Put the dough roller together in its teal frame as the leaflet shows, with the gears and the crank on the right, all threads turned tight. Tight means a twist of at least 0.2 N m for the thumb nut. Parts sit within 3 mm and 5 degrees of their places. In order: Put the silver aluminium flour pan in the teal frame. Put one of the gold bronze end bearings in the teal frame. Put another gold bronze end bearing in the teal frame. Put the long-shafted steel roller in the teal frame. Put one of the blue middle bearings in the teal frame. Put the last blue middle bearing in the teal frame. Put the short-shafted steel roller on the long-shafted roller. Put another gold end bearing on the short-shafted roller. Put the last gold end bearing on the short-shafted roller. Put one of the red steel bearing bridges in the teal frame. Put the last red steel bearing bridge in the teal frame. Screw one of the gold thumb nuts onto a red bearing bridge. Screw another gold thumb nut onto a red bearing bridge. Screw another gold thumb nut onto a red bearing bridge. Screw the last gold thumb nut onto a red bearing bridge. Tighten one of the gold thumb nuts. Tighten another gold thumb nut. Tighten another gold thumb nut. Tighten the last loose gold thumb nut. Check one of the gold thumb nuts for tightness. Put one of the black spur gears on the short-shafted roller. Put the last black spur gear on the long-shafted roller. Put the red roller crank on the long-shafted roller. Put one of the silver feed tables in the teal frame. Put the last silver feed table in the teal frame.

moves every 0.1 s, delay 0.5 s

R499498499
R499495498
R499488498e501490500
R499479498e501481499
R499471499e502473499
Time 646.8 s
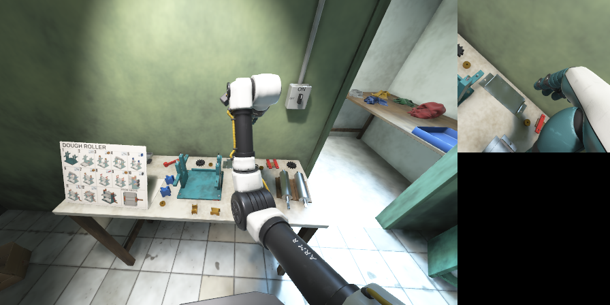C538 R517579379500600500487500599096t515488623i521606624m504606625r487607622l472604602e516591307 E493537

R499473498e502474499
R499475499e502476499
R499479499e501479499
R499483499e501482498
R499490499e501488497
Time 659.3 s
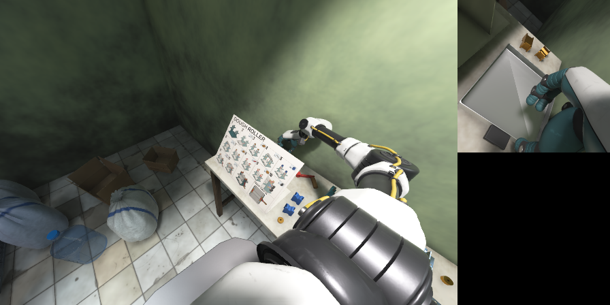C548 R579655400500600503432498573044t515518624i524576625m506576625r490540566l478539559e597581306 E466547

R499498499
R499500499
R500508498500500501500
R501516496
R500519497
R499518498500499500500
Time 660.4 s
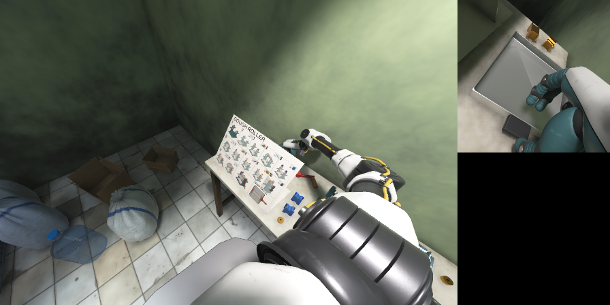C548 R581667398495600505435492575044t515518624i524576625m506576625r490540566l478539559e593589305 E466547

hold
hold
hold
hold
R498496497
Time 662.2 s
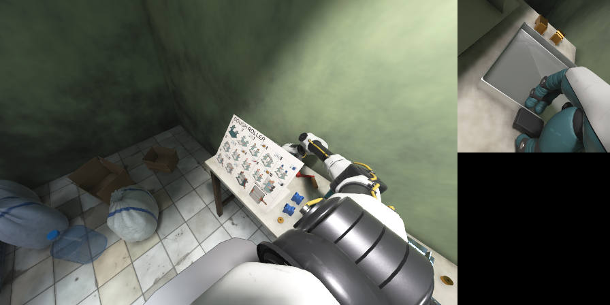C548 R580674397495600505434492575034t515522624i524571625m506572625r490540566l478539559e589595306 E466547

Rt500504499i500497499m500498499r500500499
Rt501516496i499490498m499492497r500500497l501501498
Rt502527490i498485496m499486494
Rt503529489i498485496m499484494r500500497l501501497
Rt503530489m500484494r500500497
Rt503529489i499485496r500500497l500500498
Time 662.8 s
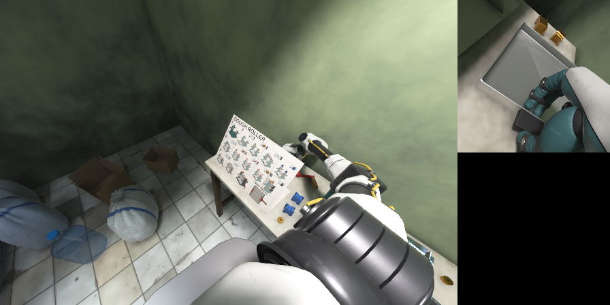C548 R580674397495600505434492575027t515526624i524569625m506567625r490540566l478539559e589595306 E466547

Rr500500497l500500498
Rr500500497l500500498
hold
Rt503530488r500501497l500501498
Rt501516495i499493498m499492497r500500499l500500499
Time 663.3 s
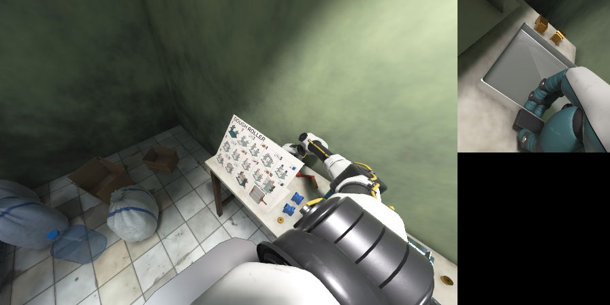C548 R580674397495600505434492575022t515529624i523566625m507565625r490540562l479540556e589595306 E466547

Rt499500500i500499500m500499500r500500501l500500501
Rt500498500i500502500m500502500
Rt500496500i500504500m500504500
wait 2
R498498499499500499500i499500500r500500502l500500502
R498499499498500498500r500500504l501499503
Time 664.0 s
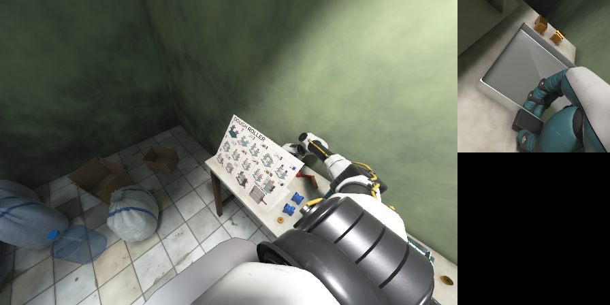C548 R580674397495600505434492575024t515527624i524566625m507566625r490540559l478540554e589595306 E466547

Rr500500504
R499499499m499500500r500501503l501499503
Rr500500502l500500502
Rr500500502l500500502
hold
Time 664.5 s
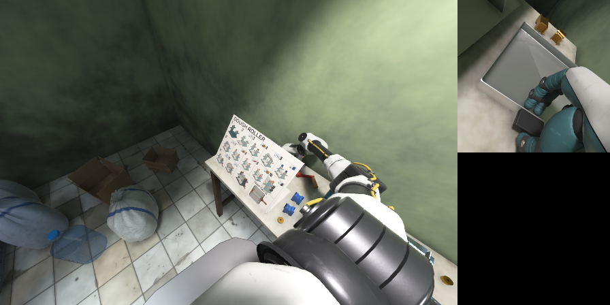C548 R580674397495600504434494575030t515524624i524569625m507570625r490540561l478540555e589595306 E466547

Rt500504500i500495500m500495500
hold
Ri500495500m500495500
Rt499500500i500499500m500499500
Rt501512497i499494498m500495497r500500499l500500499
Rt502524492i498489496m500489495r500500497l500500497
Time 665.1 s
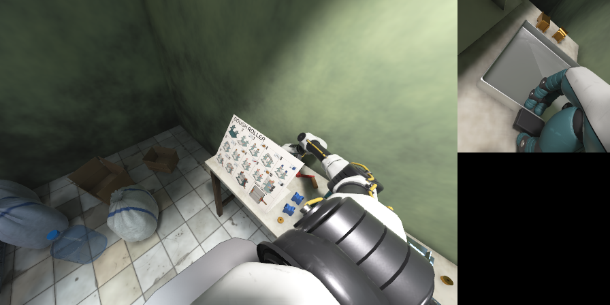C548 R580675397496600503434495575030t515524624i523569625m506570625r490540566l479539559e588596306 E466547

Rt503532487i498484494m499485493
Rt503531488m499486494r500500497l501500497
Rm499485494r500500497l501501498
Rl501501498
Rr499500497l500500498
Rl500500498
R499495498r500501497l500500498
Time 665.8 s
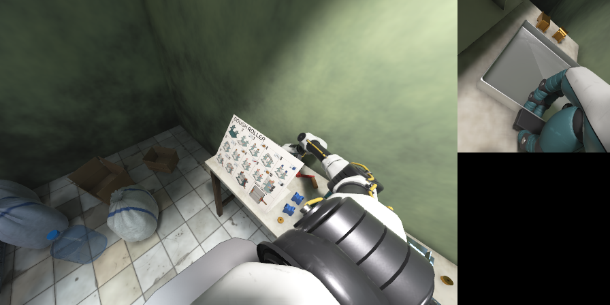C548 R580675397496600503434495575022t515528624i523565625m506565625r491540563l479539557e588596306 E466547

R498491498499500499500
R497486497r500501498l500501498
R495481497498500498500
R493477497
R491474498499499499500i498484495r500501499l500501499
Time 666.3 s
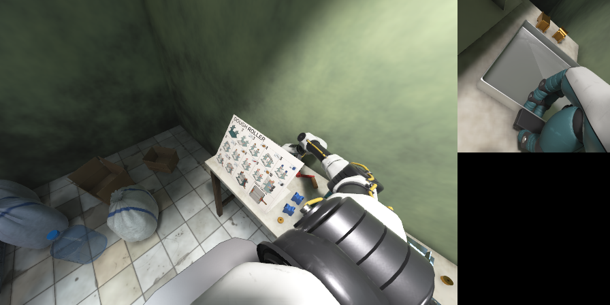C548 R580675397496600503434495575021t515528624i523565625m506565625r490540559l479540554e588596306 E466547

R492479497
R495487498
hold
R499498499
hold
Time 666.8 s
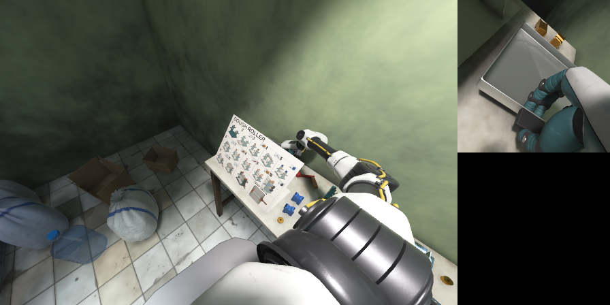C548 R578667397499600501434499575021t515529624i524565625m506565625r490541557l478541552e593591305 E466547

hold
hold
R493489502501500501500
R487479505502500502500
R483473508503500502500
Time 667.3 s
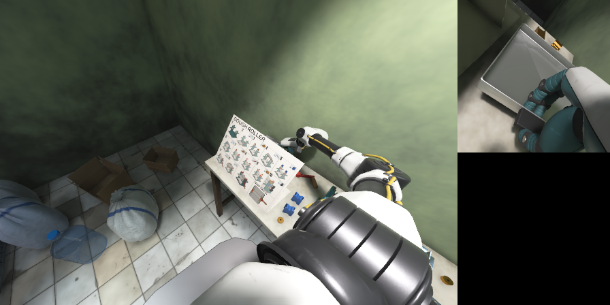C548 R577663396499600500433499574021t515529624i524565625m506565625r490542556l478542551e596586304 E466547

R482470509503501502500
R480464512503501502500
R478459515
R477455517502501501500
R477453518502501502500
R479452517502501502500
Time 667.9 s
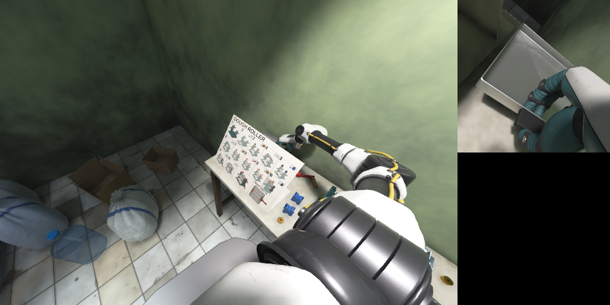C548 R573657399497600502433496574021t515529624i524565625m506565625r490542556l478542551e597583305 E466547

R480451516502502501500
R482450514501503501500
R483448512501503501500
R483448506501503500500
R480451498501502500500
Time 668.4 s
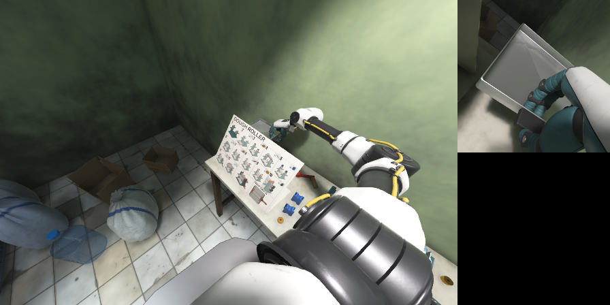C548 R562637407495600506434492575021t515529624i524565625m506565625r490542556l478542551e596578309 E466547

R472458488501500500500
R464468479501497501500
R458480472500494501500
R457489469500491500500
R457494467500489500500
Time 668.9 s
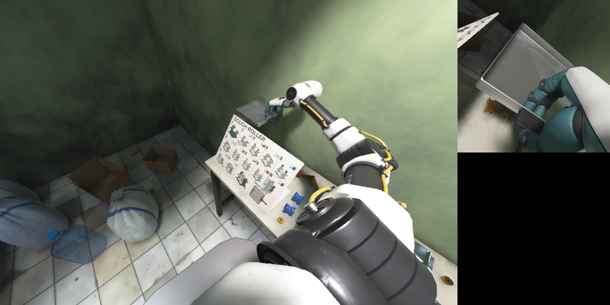C548 R553612414494600507438491578021t515529624i524565625m506565625r490542556l478542551e590579315 E466547

R457496466500488501500
R459498464500487501500
R461498462500486501500
R465498463500485501500
R470497467500486501500
